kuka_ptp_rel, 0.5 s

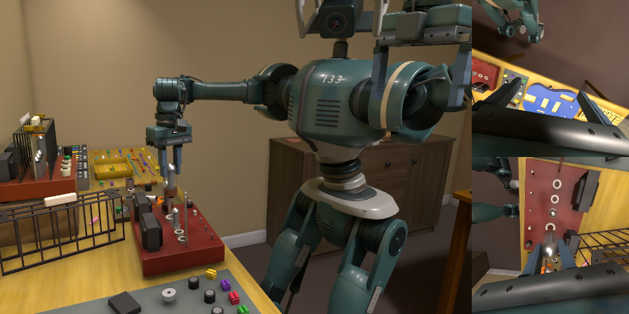R joints 88 45 -85 108 -90 94 -38, 439 -178 179, 0 0 -100, 98 18 0, 30. L joints 23 126 11 122 -41 99 -148, 252 332 408, 0 0 -100, 0 100 0, 110. Torso joints 415. Base. Camera 767 612 437, -54 -80 -25, -83 56 2

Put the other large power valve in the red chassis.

R: PTP_REL {A1 -3.80, A2 -0.05, A3 -2.00, A4 -0.26, A5 -3.97, A6 -3.68, A7 -0.17}
R: GRIP(0.0)
